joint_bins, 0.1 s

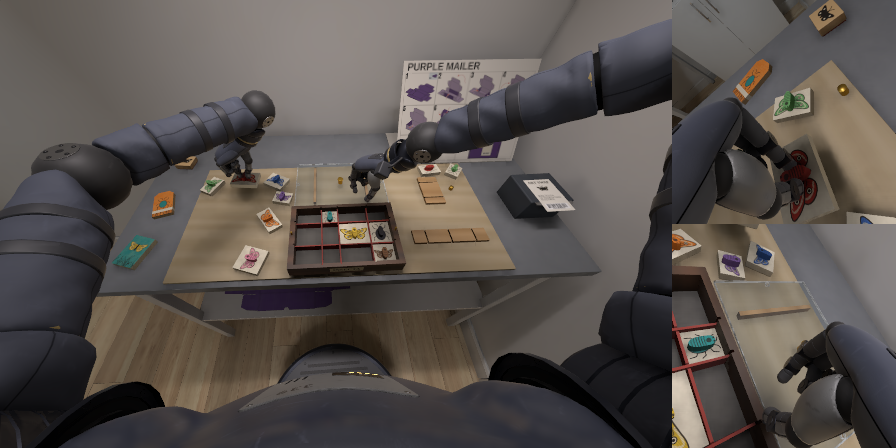R joints 123 30 -146 107 98 -11 28, 538 -100 80, -5 9 -99, 75 66 2, 14, tips 15 26 124, 15 68 125, 6 43 74, -10 40 65, -21 39 59. L joints 87 22 -93 66 61 -109 129, 637 238 77, 0 0 -100, -3 -100 0, 2, tips 15 -31 125, 16 -53 126, 6 -44 66, -9 -40 59, -21 -39 54. Torso joints 622. Base. Camera 123 -3 524, 58 -4 -81, -6 -100 0

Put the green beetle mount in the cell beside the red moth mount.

123 139 137 130 98 112 165 39 128 128 128 128 128 128 128 128 128 128 128 128 128 128 128 131 132 124 143 128 132 123 0 128 128 128 128 128 128 128 128 127 128 128 128 128 127 127 128 128 128 128
